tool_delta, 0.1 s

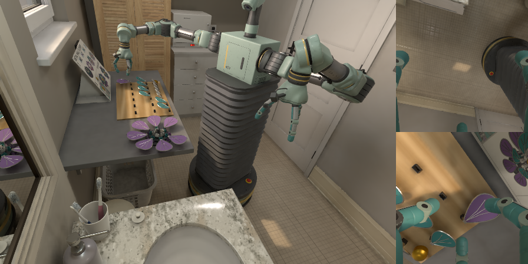R -431 515 1350, -8 100 -4, -63 -2 77, 68, tips 0 -42 146, 36 21 147, -36 21 146. L 320 368 609, 0 100 0, -89 0 46, 142, tips 0 82 147, 71 -41 147, -71 -41 147. Base. Camera 645, 5 58 81, 100 -9 0

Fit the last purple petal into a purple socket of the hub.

R494555530499501484501t500500500i500500500m500500500 L500500500 B500500500
